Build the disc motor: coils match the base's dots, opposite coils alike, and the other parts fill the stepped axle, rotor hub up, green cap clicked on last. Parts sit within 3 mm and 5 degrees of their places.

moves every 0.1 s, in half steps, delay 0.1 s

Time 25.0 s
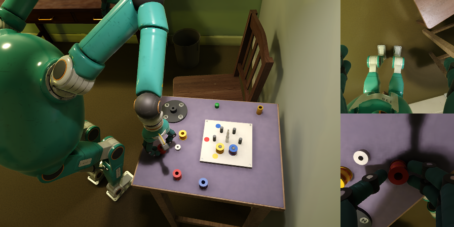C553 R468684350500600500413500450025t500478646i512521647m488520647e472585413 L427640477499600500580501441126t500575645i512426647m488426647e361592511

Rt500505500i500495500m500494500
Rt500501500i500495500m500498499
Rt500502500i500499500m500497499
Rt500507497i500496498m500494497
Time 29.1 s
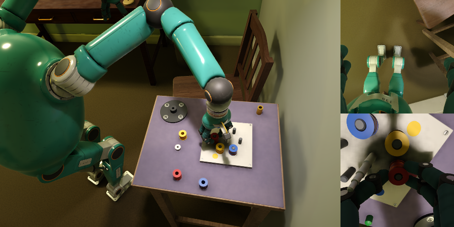C553 R515681356498600501406499466018t500482645i512517646m488517647e478598415 L427640477499600500580501441126t500575645i512426647m488426647e361592511

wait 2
R500500500t500507498i500495499m500494499
R500502500t500501500i500499500m500499500
Rt500498500i500502500m500501500
Rt500497500i500503500m500503500
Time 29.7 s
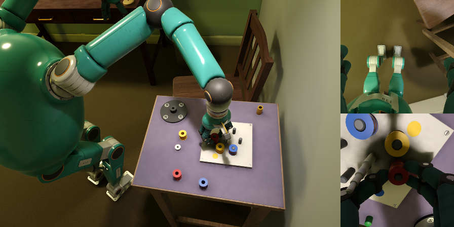C553 R515681356498600501406499466021t500480646i512518647m488518648e478599415 L426640477499600500580500441126t500575645i512426647m488426647e361592511

Rt500496500i500504500m500504500
R500498500t500494500i500506500m500507500
R500486500t500496500m500505499
R500470500
R500450500
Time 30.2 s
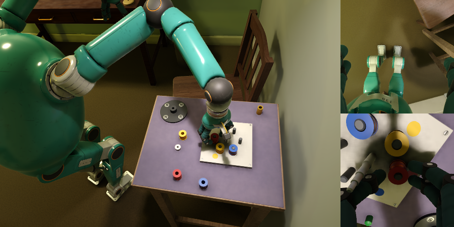C553 R515680356498600501406499466031t500475646i512523647m488524647e478598415 L427640477499600500580501441126t500575645i512426647m488426647e361592511

R499434498
R496432487500506500500
R490442469500512500500
R480466441500522500500
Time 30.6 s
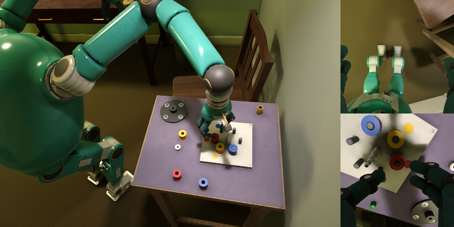C553 R514667355499600501405499467033t500475646i512525647m488525647e475593415 L426640477499600500580501441126t500575645i512426647m488426647e361592511

R473488415500534500500
R468500400499540498500
R467506398499540498500
R468520400497540499500
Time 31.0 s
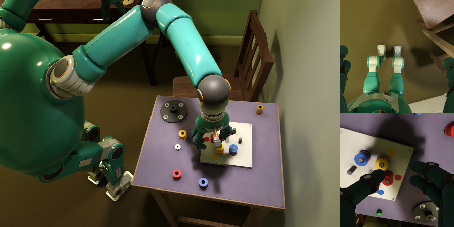C553 R509663339499600501401499489033t500475646i512525647m488525647e479593405 L427640477499600500580500441126t500575645i512426647m488426647e361592511

R469540408497536499500
R477558433499526498500
R488564461500514500500
R495552485498506501500
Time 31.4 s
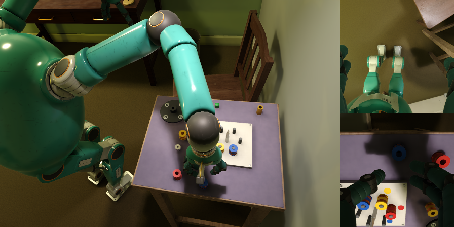C553 R503671320500600501401500515033t500475646i512525647m488525647e483597390 L427640477499600500580500441126t500575645i512426647m488426647e361592511

R498534496
R501516502
R501506502
hold
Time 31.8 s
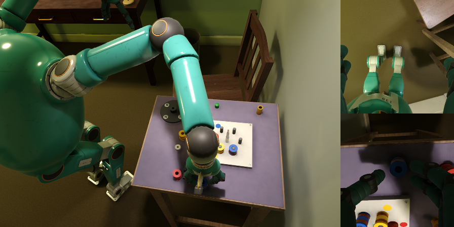C553 R502679318500600500402500517033t500475646i512525647m488525647e484599387 L427640477499600500580500441126t500575645i512426647m488426647e361592511

hold
R500510500
R498520501
R497524499
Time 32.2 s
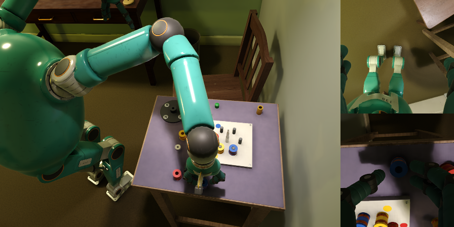C553 R502680318500600500402500517033t500475646i512525647m488525647e484599387 L426640477499600500580500441126t500575645i512426647m488426647e361592511

R500520500
R500512500
hold
hold
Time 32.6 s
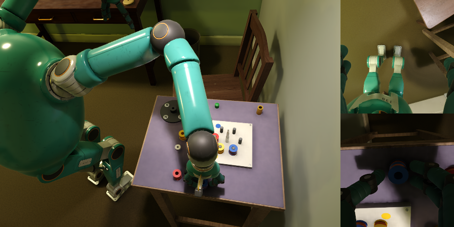C553 R502684318500600500402500517033t500475646i512525647m488525647e485600386 L427640477499600500580501441126t500575645i512426647m488426647e361592511

hold
R502500499t500506500i500495500m500495500
R502502499
Ri500495500m500495500
Rt500506500i500495500m500495500
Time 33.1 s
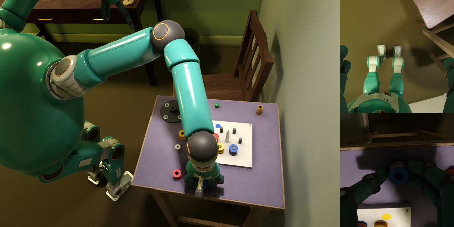C553 R502684318500600500402500517025t500479646i512521647m488521647e485600385 L427640477499600500580501441126t500575645i512426647m488426647e361592511

Rt500505500i500495500m500495500
Rt500501500i500495500m500499500
Rt500504498i500498499m500498499
Rt500509497i500495498m500494498
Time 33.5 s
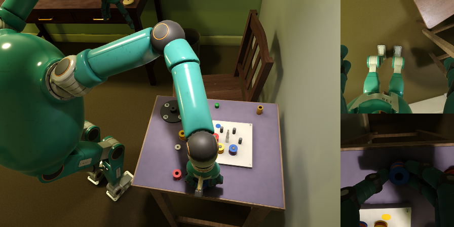C553 R502684318500600500402500517021t500481646i512518647m488520647e485600385 L426640477499600500580501441126t500575645i512426647m488426647e361592511

R501500502t500513495i500492497m500491497
R502492504t500510496i500493497m500492497
R504480509500502500500
R512462530500508500500t500509497
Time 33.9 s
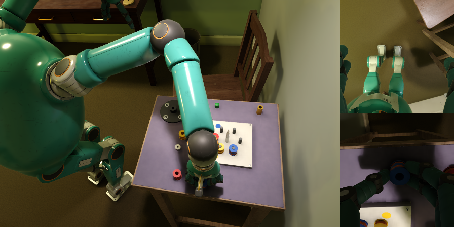C553 R503683318500600500402500518019t500483645i512518647m488519647e485600386 L427640477499600500580501441126t500575645i512426647m488426647e361592511

R522444550500514500500i500493498m500492498
R530430572500522500500
R534426584500528500500
R538434588500530500500t500511496i500492497m500491497
